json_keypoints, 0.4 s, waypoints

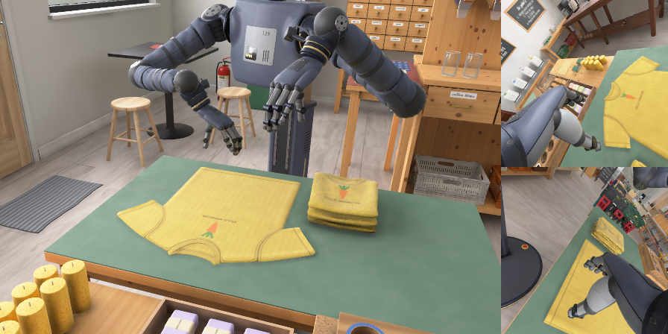R 348 40 93, 0 0 -100, -37 93 0, 89, tips 15 -4 125, 21 99 126, 4 101 125, -12 101 122, -27 97 106. L 507 370 297, 3 4 -100, -98 21 -2, 87, tips 15 4 125, 21 -96 127, 4 -101 126, -12 -101 122, -28 -102 104. Base. Camera 1229 832 583, -72 -55 -43, -62 78 3
{"right": {"points": [348.1, 39.8, 213.4, 368.8, -10.4, 93.4, 328.2, 90.7, 93.5], "thumb": [15.2, -3.9, 124.8], "index": [20.9, 99.3, 125.9], "middle": [4.0, 100.7, 125.2], "ring": [-12.4, 100.9, 121.6], "little": [-27.1, 96.7, 106.2]}, "left": {"points": [503.8, 365.6, 417.1, 454.9, 380.9, 296.1, 559.7, 358.8, 298.4], "thumb": [15.3, 3.6, 125.1], "index": [20.8, -95.9, 127.1], "middle": [4.1, -101.1, 125.7], "ring": [-12.3, -100.8, 121.6], "little": [-28.1, -101.7, 103.8]}, "base": [0.0, 0.0, 0.000]}

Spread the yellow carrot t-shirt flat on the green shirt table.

{"right": {"points": [347.3, 39.5, 205.4, 366.1, -4.3, 85.4, 330.9, 84.7, 85.5], "thumb": [15.2, 6.5, 125.7], "index": [20.9, 93.8, 126.1], "middle": [4.0, 95.7, 125.2], "ring": [-12.3, 93.2, 121.6], "little": [-28.0, 94.9, 106.9]}, "left": {"points": [543.5, 321.4, 366.7, 506.2, 349.4, 245.1, 598.5, 308.7, 249.4], "thumb": [15.3, 0.4, 124.8], "index": [20.7, -95.2, 125.2], "middle": [4.1, -93.2, 125.3], "ring": [-12.3, -93.2, 121.5], "little": [-27.7, -93.9, 107.2]}}
